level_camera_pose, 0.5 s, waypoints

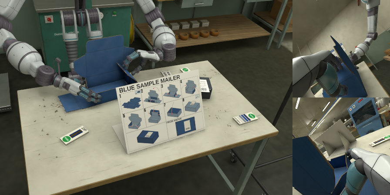R -207 972 1255, 78 44 44, 51 -7 -86, 119, tips 18 -30 142, 30 150 138, 6 146 145. L -18 920 1395, -64 67 -39, 57 75 35, 61, tips 21 -18 153, 30 -100 155, 6 -99 154. Base. Camera 1019, 5 62 78, 100 -8 0
R448743564578544544551493414119t500500500i500500500m500500500 L496730599436567461557575535061t500500500i500500500m500500500 B500500500

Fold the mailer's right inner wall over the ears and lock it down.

R448743564578544544551494414119t500502500m501495501 L492736592449581471571558539029t502481498i500513498m500507499
